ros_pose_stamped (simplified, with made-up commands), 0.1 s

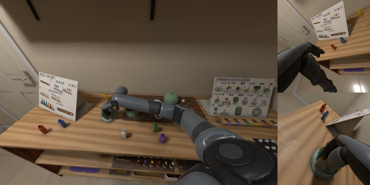R 613 -36 62, -1 -1 -100, 53 84 -2, 9, tips 16 34 123, 25 61 125, 6 58 124, -13 40 60. L 426 427 292, 0 1 -100, -100 0 0, 96, tips 17 13 122, 29 -106 123, 6 -107 125, -18 -107 121. Base. Head -25 38. Camera 127 -37 612, 71 -33 -62, -43 -90 0
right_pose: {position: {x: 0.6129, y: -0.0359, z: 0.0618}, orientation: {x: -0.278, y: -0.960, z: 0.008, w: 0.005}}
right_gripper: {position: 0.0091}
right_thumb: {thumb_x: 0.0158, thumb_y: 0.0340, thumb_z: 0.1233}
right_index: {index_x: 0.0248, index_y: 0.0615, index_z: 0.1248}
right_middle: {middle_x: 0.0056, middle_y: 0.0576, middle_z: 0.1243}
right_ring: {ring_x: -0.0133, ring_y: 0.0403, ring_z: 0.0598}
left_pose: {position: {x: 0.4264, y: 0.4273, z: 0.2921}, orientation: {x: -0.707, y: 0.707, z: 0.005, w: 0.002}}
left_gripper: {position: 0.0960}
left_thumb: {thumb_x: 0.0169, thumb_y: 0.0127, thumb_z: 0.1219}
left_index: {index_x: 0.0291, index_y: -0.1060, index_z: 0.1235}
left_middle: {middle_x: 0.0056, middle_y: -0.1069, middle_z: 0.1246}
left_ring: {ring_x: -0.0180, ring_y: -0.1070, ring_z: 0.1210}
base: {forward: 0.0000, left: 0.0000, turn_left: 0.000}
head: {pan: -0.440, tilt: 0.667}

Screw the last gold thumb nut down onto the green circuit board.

right_pose: {position: {x: 0.6126, y: -0.0344, z: 0.0597}, orientation: {x: -0.483, y: -0.875, z: 0.008, w: 0.002}}
right_gripper: {position: 0.0000}
right_thumb: {thumb_x: 0.0183, thumb_y: 0.0452, thumb_z: 0.1203}
right_index: {index_x: 0.0239, index_y: 0.0541, index_z: 0.1228}
right_middle: {middle_x: 0.0056, middle_y: 0.0523, middle_z: 0.1220}
right_ring: {ring_x: -0.0133, ring_y: 0.0413, ring_z: 0.0578}
left_pose: {position: {x: 0.4271, y: 0.4280, z: 0.2916}, orientation: {x: -0.707, y: 0.707, z: 0.005, w: 0.002}}
head: {pan: -0.438, tilt: 0.667}
